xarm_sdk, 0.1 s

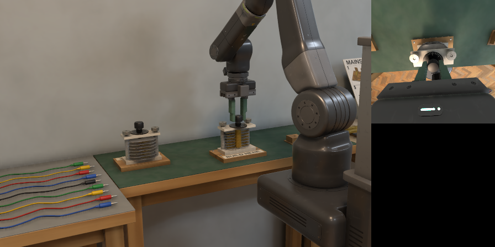R 468 11 134, 1 0 -100, 1 -100 0, 29. Base. Camera -826 749 494, 89 -38 -25, -40 -92 -3
arm.set_servo_cartesian([467.8, 11.2, 134.3, -180.0, -0.3, 0.5])
arm.set_gripper_position(226)
base.move(0.0, 0.0, 0.0)

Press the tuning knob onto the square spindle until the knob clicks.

arm.set_servo_cartesian([467.9, 11.4, 135.2, -179.8, 0.1, 0.4])
arm.set_gripper_position(0)
